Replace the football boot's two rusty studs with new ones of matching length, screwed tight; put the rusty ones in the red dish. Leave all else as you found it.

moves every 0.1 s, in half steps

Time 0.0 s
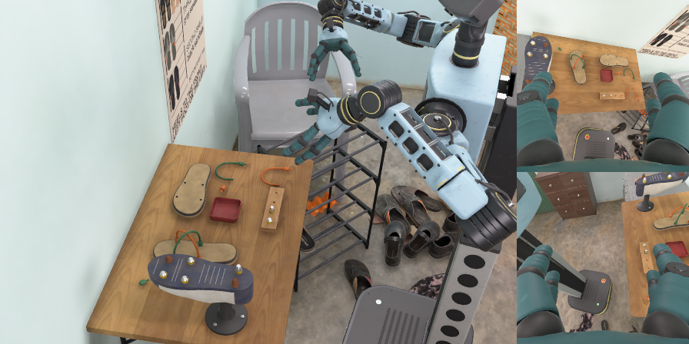C542 R550740626499551414403519512112t519434631i519566631m481566631r481434631e619742689 L520710518435566538522469592112t519566631i519434631m481434631r481566631e605709451

R502500501 L503498499
R503494499 L502494501
R503480499e498482499 L502480501e498482499
R503462499e500464500 L504462501e498464499
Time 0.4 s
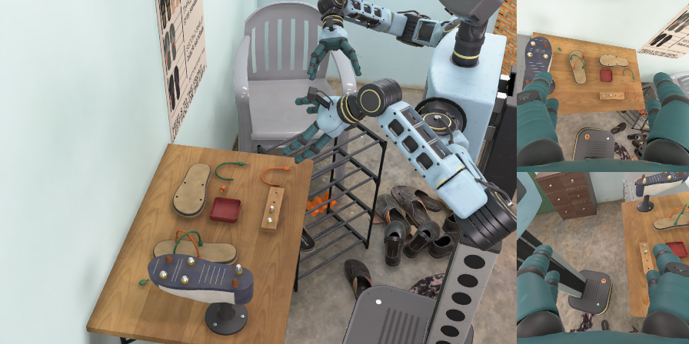C542 R550739626499551414403519512112t519434631i519566631m481566631r481434631e619742689 L520708518435566538523469592112t519566631i519434631m481434631r481566631e605709451

R504450501e500450500 L504450499e502450501
R504450501e502448501 L504450499e504446501
R504460501e502460501 L504462499e502458501
hold
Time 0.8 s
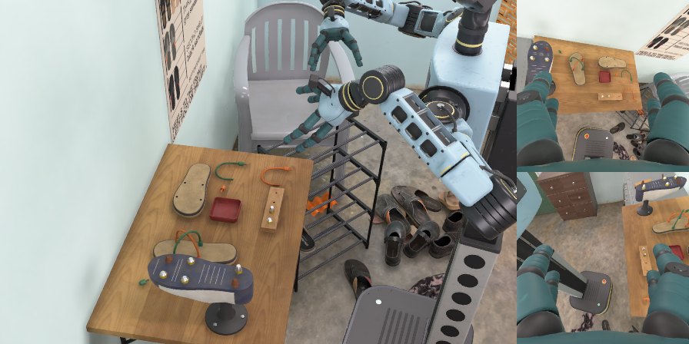C542 R550731626499551414403519512112t519434631i519566631m481566631r481434631e619734689 L520701518435566538522469592112t519566631i519434631m481434631r481566631e605701451

L502490501
hold
R503498499
hold
hold
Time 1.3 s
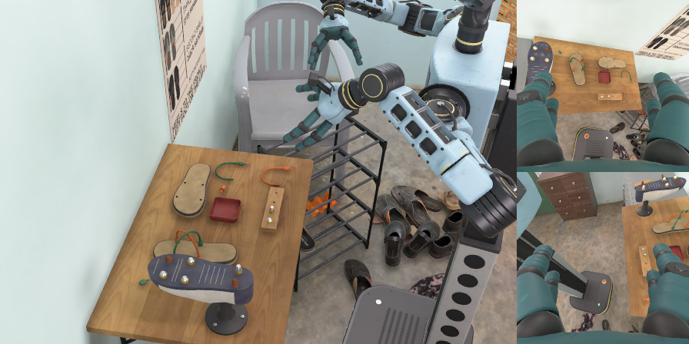C542 R550731626499551414403519512112t519434631i519566631m481566631r481434631e619733689 L520701519435566538522469592112t519566631i519434631m481434631r481566631e605700451

hold
B503507500
B508520500
B514534500
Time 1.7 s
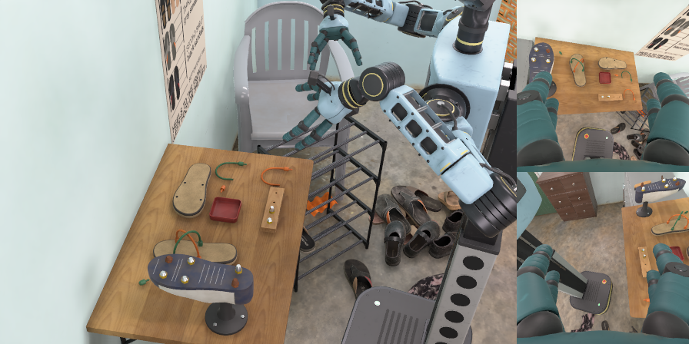C542 R549731625499551414403519512112t519434631i519566631m481566631r481434631e617733686 L519700518435566538523469592112t519566631i519434631m481434631r481566631e602700448

B519543500
B521547499
B520546499
B517539500
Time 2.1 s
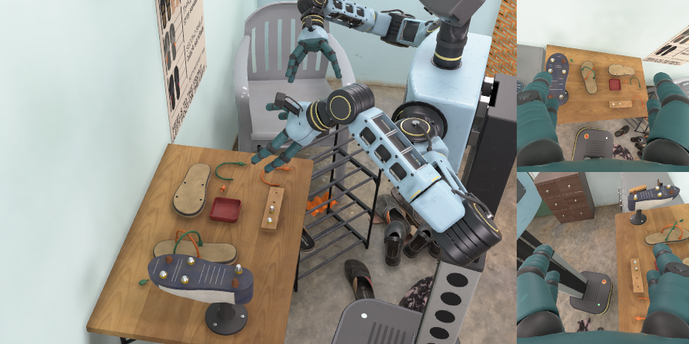C542 R532731607499552414403519513112t519434631i519566631m481566631r481434631e602733672 L501701500435566539522468592112t519566631i519434631m481434631r481566631e587700433

B511527500
B505512500
hold
hold
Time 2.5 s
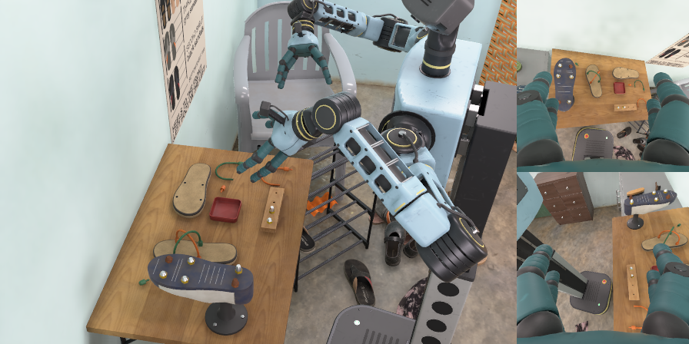C542 R528731602499551414403519512112t519434631i519566631m481566631r481434631e597733666 L497700495435566538523468592112t519566631i519434631m481434631r481566631e582700427

hold
hold
hold
hold
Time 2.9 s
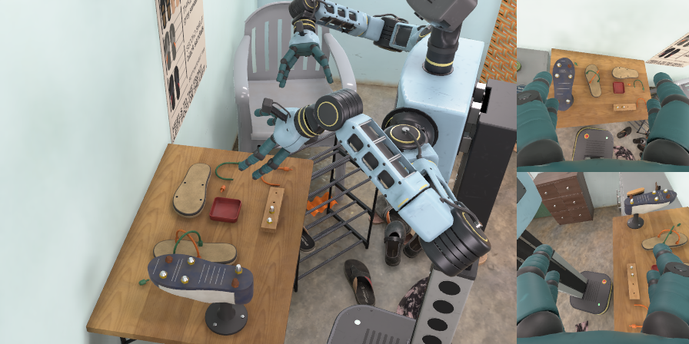C542 R528731603499551414403519512112t519434631i519566631m481566631r481434631e597733666 L497701496435566538523469592112t519566631i519434631m481434631r481566631e582700428

hold
hold
hold
hold
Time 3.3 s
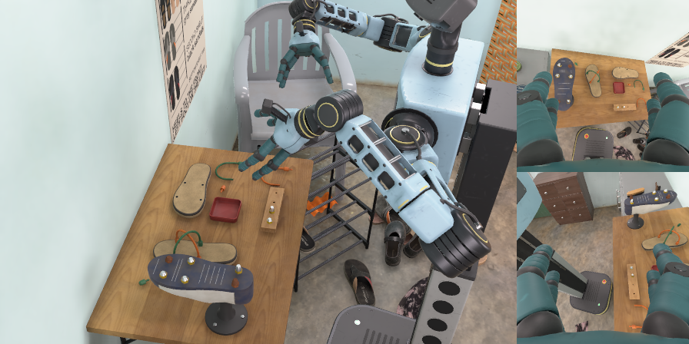C542 R528731603499551414403519512112t519434631i519566631m481566631r481434631e597733666 L498700495435566538523469592112t519566631i519434631m481434631r481566631e582700428

hold
hold
hold
L504510495485504495500t500489500i500511500m500511500r500489500
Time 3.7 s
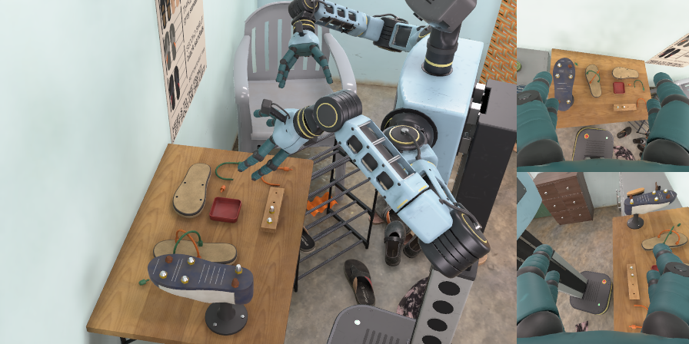C542 R528731603499551414403519512112t519434631i519566631m481566631r481434631e597733666 L497700495435566538523469592112t519566631i519434631m481434631r481566631e582700428

L505524491466510487500t500488500i500512500m500512500r500488500
L504544482447522482500t500489500i500512500m500512500r500488500
L499562477434532478500t500489500i500511500m500511500r500489500
L498580468428544476500t500489500i500511500m500511500r500489500
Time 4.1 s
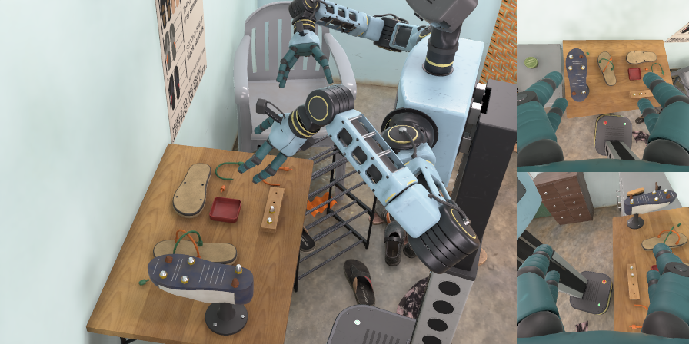C542 R528731603499551414403519513112t519434631i519566631m481566631r481434631e597733666 L498705493442576529528485595092t519554631i519446631m481446631r481554631e575696427

L499592464427554473500t500489500i500511500m500511500r500489500
L499602460431566473500t500489500i500511500m500511500r500489500
L497610459438574471500t500489500i500511500m500511500r500489500
L496618456448580472500t500489500i500511500m500511500r500489500
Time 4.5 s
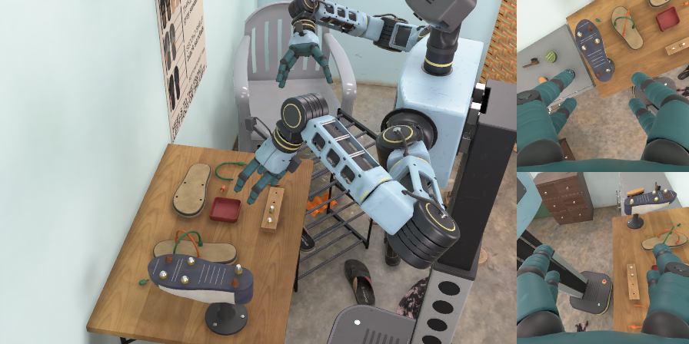C542 R528731603499551414403519513112t519434631i519566631m481566631r481434631e597733666 L497723486463592509560517578063t519539631i519459631m481459631r481541631e567694428

L494624456458586475500t500488500i500511500m500511500r500489500
L494630456466588487500t500488500i500512500m500512500r500488500
L493632458473590499500t500488500i500512500m500512500r500488500
L494626460476586509500t500494500i500512500m500512500r500488500
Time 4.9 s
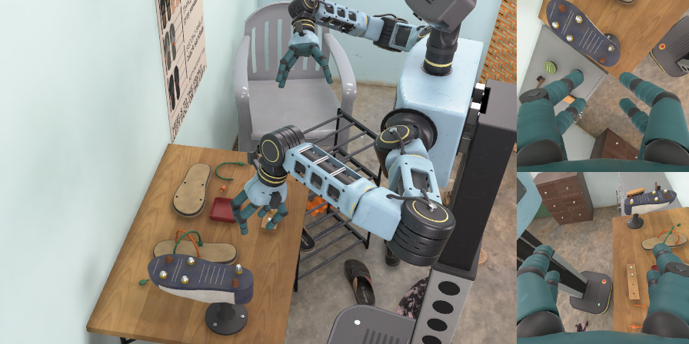C542 R528731603499551414403519513112t519434631i519566631m481566631r481434631e597733666 L495744479475597503591522536037t519525632i519472632m481472632r481528632e568693428

L497618465476582515500t500495499i500506499m500506499r500494499e525494500
L499604470475572517500e516494501
L499588477475560519500t500492498i500509497m500509497r500491497
L501558485480540515500t500500501i500501500m500501500r500499500
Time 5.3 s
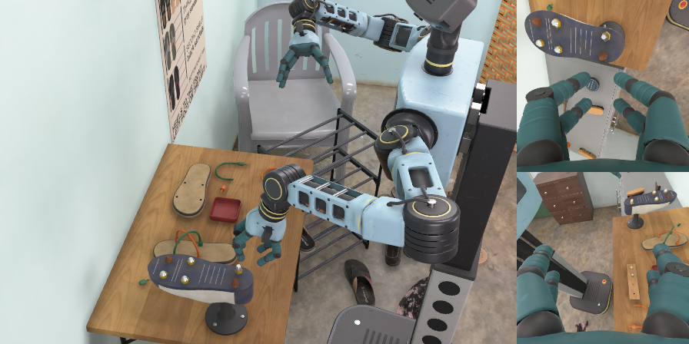C542 R528731603499551414403519513112t519434631i519566631m481566631r481434631e597733666 L494762474469595502595531493024t519519631i519479631m481479631r481521631e571691428

Lt500494498i500511497m500511497r500489497
Lt500503501i500498501m500498501r500502501
hold
hold
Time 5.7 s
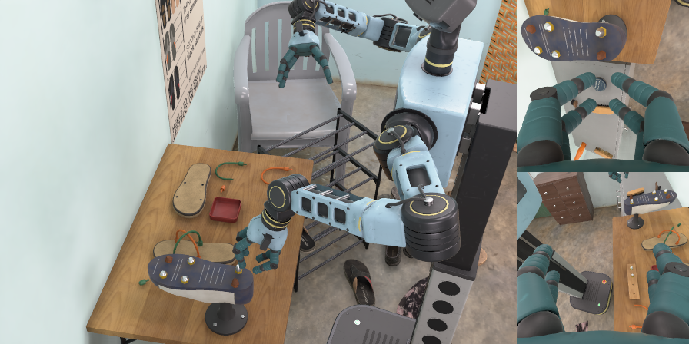C542 R528731603499551414403519512112t519434631i519566631m481566631r481434631e597733666 L494766473466594500592534483017t519517630i519484630m481484630r481516630e571691428

hold
hold
hold
L503498499
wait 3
L487522500500500487500
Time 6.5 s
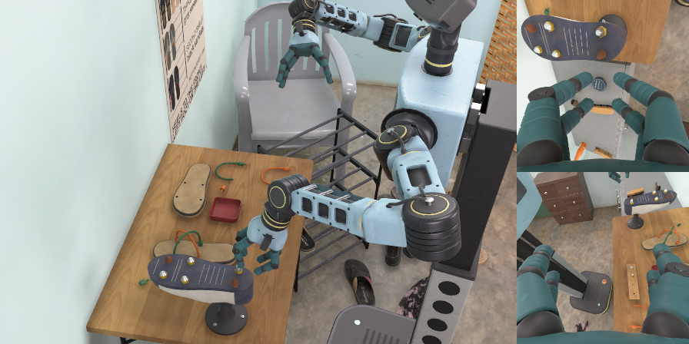C542 R528731603499551414403519512112t519434631i519566631m481566631r481434631e597733666 L494765473465594500592534483023t519519631i519480631m481480631r481519631e571690428

L472548501501500473500
L456570504501502460500
L448578506500500456500
L452572505499500458500
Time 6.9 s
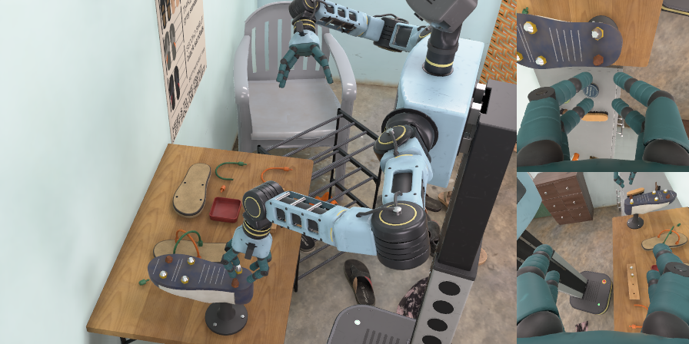C542 R528731603499551414403519513112t519434631i519566631m481566631r481434631e597733666 L488775473483599501597517483023t519520631i519480631m481480631r481520631e556697429

L463562504499500464500
L479538506499500477500
hold
hold
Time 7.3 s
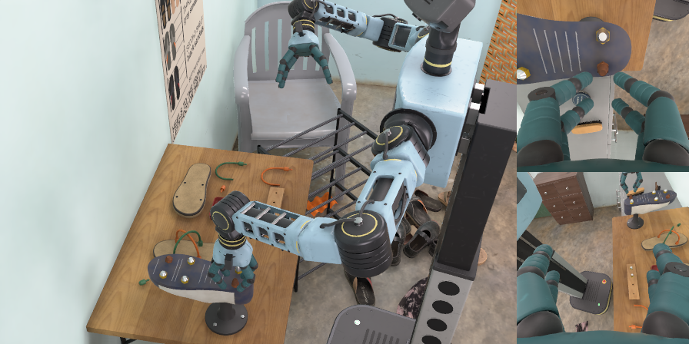C542 R527731603499551414403519513112t519434631i519566631m481566631r481434631e597733666 L483783474499600501598501483023t519520631i519480631m481480631r481520631e545705432

L502500501
hold
hold
L497510501500518500500
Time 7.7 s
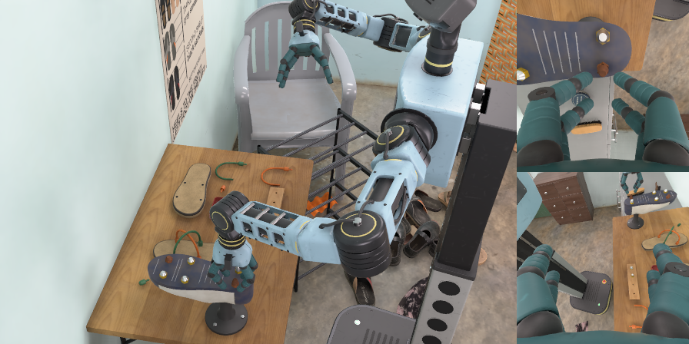C542 R528731603499551414403519512112t519434631i519566631m481566631r481434631e597733666 L483783474500600500598500483023t519520631i519480631m481480631r481520631e544706432

L496520501500534500500
L495530503500540500500
L497532501500534500500
L499530502
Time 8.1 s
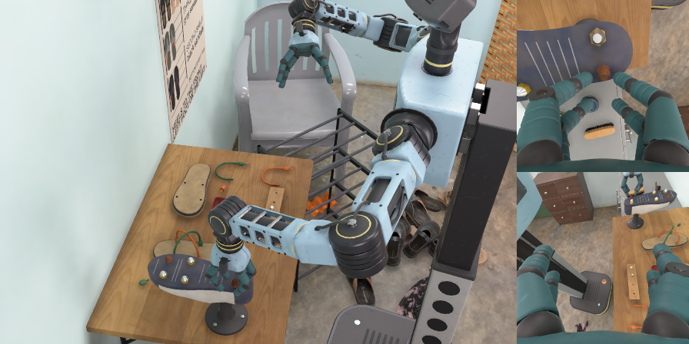C542 R528731603499551414403519513112t519434631i519566631m481566631r481434631e597733666 L482787474500600500594500465023t519520631i519480631m481480631r481520631e543707433

L502524501
L502516501
hold
hold
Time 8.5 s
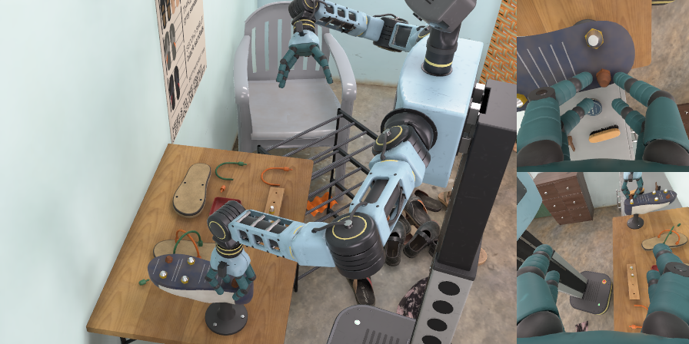C542 R528731603499551414403519512112t519434631i519566631m481566631r481434631e597733666 L482790474500600500592500461023t519519631i519480631m481480631r481520631e542708434

hold
hold
L503500499
L503498499
hold
Lt500501500
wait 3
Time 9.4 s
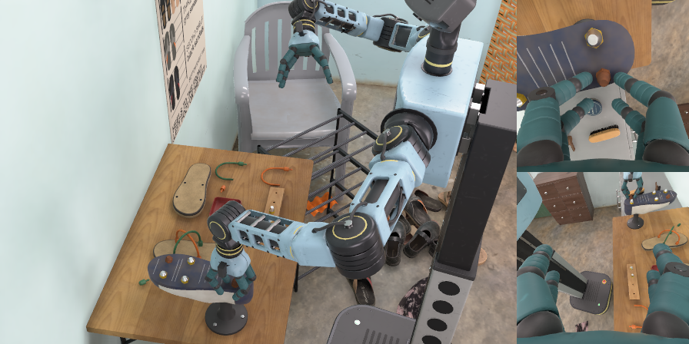C542 R528731603499551414403519512112t519434631i519566631m481566631r481434631e597733666 L482790474500600500592500461024t519520631i519480631m481480631r481520631e542708433

hold
L504498501
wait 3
Lt500495500i500504500m500504500r500496500
hold
Lt500495500i500504500m500504500r500496500
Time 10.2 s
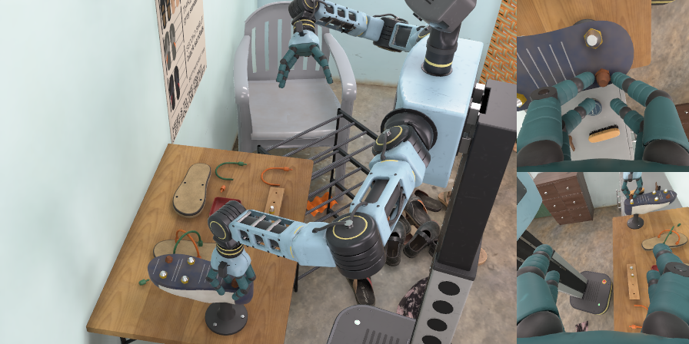C542 R528731603499551414403519512112t519434631i519566631m481566631r481434631e597733666 L482790474500600500592500461018t519517631i519483631m481483631r481517631e542708433

Lt500495500i500504500m500504500r500496500
Lt500501500i500505500m500504500r500496500
L502498501t500501500i500499500m500504500r500496500
Lm500504500r500496500
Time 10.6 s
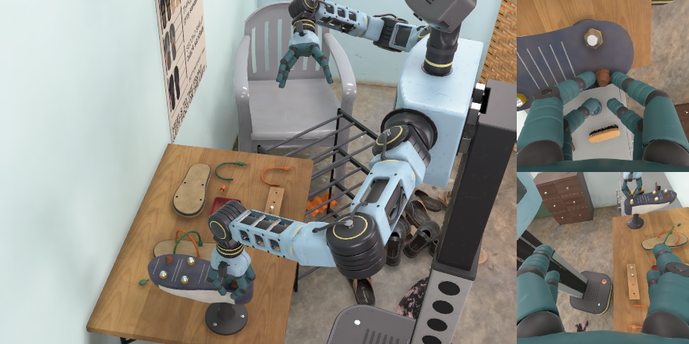C542 R528731603499551414403519512112t519434631i519566631m481566631r481434631e597733666 L482790474500600500592500461017t519517631i519484631m481487631r481513631e542708433

Lm500504500r500496500
Lm500504500r500496500
Lm500504500r500496500
L502500501m500504500r500496500
